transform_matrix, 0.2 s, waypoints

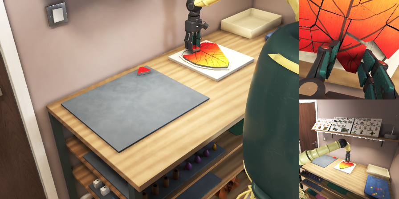R 853 -489 64, 1 0 -100, 8 100 0, 48. Base. Camera -217 861 855, 60 -57 -56, -70 -71 -3
matrix: -0.997 0.083 0.007 0.853 0.083 0.997 -0.004 -0.489 -0.007 -0.003 -1.000 0.064; gripper: 0.048
base: 0.000 0.000 0.000

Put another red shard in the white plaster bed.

matrix: -0.997 0.083 0.007 0.852 0.083 0.997 -0.004 -0.488 -0.007 -0.003 -1.000 0.061; gripper: 0.039
